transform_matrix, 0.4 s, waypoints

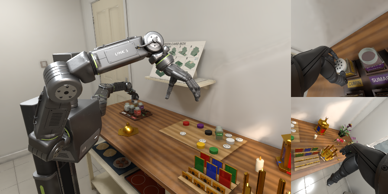R 568 -107 1299, 0 0 -100, 100 0 0, 81, tips 13 -10 103, 18 89 104, 3 90 105, -11 90 102, -24 88 86. L 98 874 945, 0 0 -100, -35 -94 0, 25, tips 13 -13 91, 13 -65 91, 5 -37 57, -9 -35 51, -18 -34 46. Base. Camera 597 -741 1491, -23 93 -29, 97 22 -5
right matrix: 0.002 1.000 -0.002 0.568 1.000 -0.002 -0.002 -0.107 -0.002 -0.002 -1.000 1.299; gripper: 0.081; thumb: 0.013 -0.010 0.103; index: 0.018 0.089 0.104; middle: 0.003 0.090 0.105; ring: -0.011 0.090 0.102; little: -0.024 0.088 0.086
left matrix: 0.939 -0.345 -0.001 0.098 -0.345 -0.939 -0.003 0.874 0.000 0.003 -1.000 0.945; gripper: 0.025; thumb: 0.013 -0.013 0.091; index: 0.013 -0.065 0.091; middle: 0.005 -0.037 0.057; ring: -0.009 -0.035 0.051; little: -0.018 -0.034 0.046
base: 0.000 0.000 0.000

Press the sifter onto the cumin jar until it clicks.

right matrix: 0.002 1.000 0.000 0.567 1.000 -0.002 -0.001 -0.107 -0.001 0.000 -1.000 1.299
left matrix: 0.934 -0.356 0.002 0.098 -0.356 -0.934 0.000 0.876 0.002 -0.001 -1.000 0.953; gripper: 0.029; thumb: 0.013 -0.011 0.091; index: 0.013 -0.068 0.091; middle: 0.005 -0.037 0.060; ring: -0.009 -0.035 0.053
base: 0.000 0.000 -0.001
